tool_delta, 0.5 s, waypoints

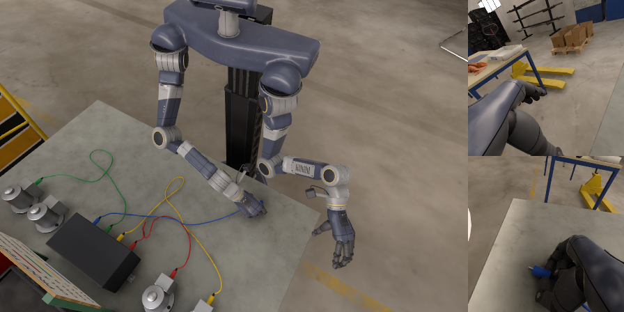R 112 1022 460, 32 90 29, 67 0 -74, 2, tips 18 34 105, 18 57 107, 7 43 73, -10 40 65, -21 39 58. L 298 865 245, -23 91 -34, -35 25 90, 96, tips 15 12 123, 21 -106 124, 4 -106 125, -13 -107 122, -28 -104 102. Base. Camera 1838, 1 82 57, 100 -1 0

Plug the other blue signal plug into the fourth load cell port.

R503499486500500501498t501507498i502492497m500500494r500500494l501501496 L500500500 B500500500
